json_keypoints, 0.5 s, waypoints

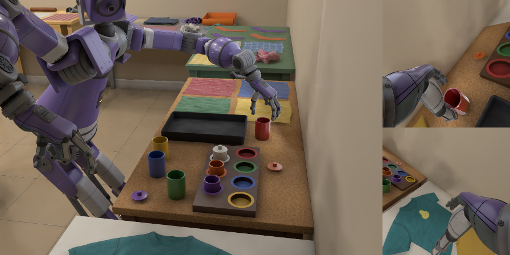R 228 -637 1119, 0 0 -100, 100 0 0, 96, tips 15 -12 123, 24 105 124, 6 106 125, -10 40 66. L 636 153 904, 0 0 -100, -90 43 0, 72, tips 15 -3 124, 24 -90 125, 6 -90 125, -10 -41 66. Base. Camera 613 -1281 1541, -16 88 -44, 99 17 -2
{"right": {"points": [227.9, -637.2, 1239.3, 170.0, -637.2, 1119.3, 286.0, -637.0, 1119.3], "thumb": [15.0, -12.3, 123.0], "index": [23.9, 105.4, 124.4], "middle": [5.9, 106.3, 125.3], "ring": [-9.9, 40.3, 66.2]}, "left": {"points": [636.3, 153.2, 1024.5, 594.7, 173.0, 904.4, 677.9, 132.9, 904.5], "thumb": [14.8, -3.0, 124.4], "index": [23.6, -90.3, 125.3], "middle": [6.2, -90.4, 125.4], "ring": [-9.9, -40.7, 65.7]}, "base": [0.0, 0.0, 0.000]}

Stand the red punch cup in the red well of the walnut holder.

{"right": {"thumb": [14.9, -12.0, 123.1], "index": [23.6, 105.5, 124.3], "middle": [5.4, 106.3, 125.3], "ring": [-9.8, 40.2, 66.5]}, "left": {"points": [638.5, 154.3, 976.3, 597.4, 174.0, 856.1, 680.2, 134.1, 856.4], "thumb": [14.9, -2.4, 124.5], "index": [23.6, -90.1, 125.3], "middle": [6.2, -90.2, 125.4], "ring": [-9.9, -40.8, 65.2]}, "base": [0.0, -0.1, 0.000]}
